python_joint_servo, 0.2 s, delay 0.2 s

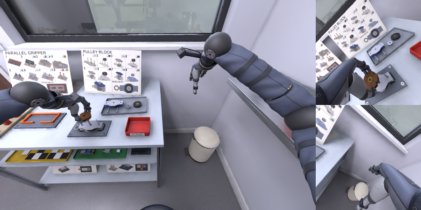R joints 88 29 -64 92 -124 95 -126, 619 -112 203, 0 0 -100, 100 0 0, 96, tips 15 -12 123, 21 106 124, 4 106 125, -13 107 122, -28 104 102. L joints 88 90 -82 126 68 -69 47, 456 388 106, 0 0 -100, -99 -12 0, 47, tips 15 -13 124, 23 -75 126, 6 -75 126, -10 -41 58, -21 -40 53. Torso joints 629. Base. Camera 133 9 488, 74 8 -66, 11 -99 0
right.servo_j([1.532, 0.501, -1.115, 1.609, -2.158, 1.661, -2.200])
right.gripper.move(0.096)
right.move_thumb(0.015, -0.012, 0.123)
right.move_index(0.021, 0.106, 0.124)
right.move_middle(0.004, 0.106, 0.125)
right.move_ring(-0.013, 0.107, 0.122)
right.move_little(-0.028, 0.104, 0.102)
left.servo_j([1.536, 1.574, -1.424, 2.198, 1.179, -1.196, 0.819])
left.gripper.move(0.047)
left.move_thumb(0.015, -0.013, 0.124)
left.move_index(0.023, -0.075, 0.126)
left.move_middle(0.006, -0.075, 0.126)
left.move_ring(-0.010, -0.041, 0.058)
left.move_little(-0.021, -0.040, 0.053)
torso.move(0.629)
base.move(0.000, 0.000, 0.000)

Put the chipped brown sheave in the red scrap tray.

left.servo_j([1.545, 1.564, -1.412, 2.195, 1.206, -1.201, 0.786])
left.gripper.move(0.032)
left.move_thumb(0.015, -0.027, 0.123)
left.move_index(0.023, -0.066, 0.124)
left.move_middle(0.006, -0.066, 0.123)
left.move_ring(-0.011, -0.042, 0.057)
left.move_little(-0.021, -0.040, 0.052)
